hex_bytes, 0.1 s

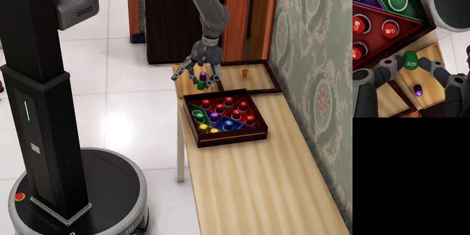R 97 1030 1604, -14 99 5, -92 -14 36, 23, tips 0 -24 176, 30 100 174, 0 22 178, -30 99 175. Base. Camera 1814, 0 60 80, 100 0 0

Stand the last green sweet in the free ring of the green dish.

9197A77F28137CF926F1E8008008008007D880D800800800800800800800800800
